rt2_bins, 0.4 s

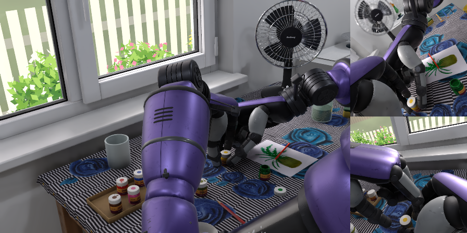R 733 -9 25, -6 73 -68, 100 8 0, 7, tips 27 58 217, 28 102 218, 11 78 108, -18 75 98, -39 74 89. L 729 11 47, 6 -11 -99, -36 92 -12, 31, tips 26 -45 217, 25 -129 219, 11 -76 129, -17 -70 115, -37 -68 104. Camera 19 740 610, 72 -57 -40, -64 -77 -5

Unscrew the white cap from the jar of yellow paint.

0 128 128 128 128 128 128 255 128 128 128 128 128 128 128 128 128 128 128 128 128 128 128 129 128 128 128 128 107 204 128 128 128 129 128 128 128 128 128 128 128 128 128 128 128
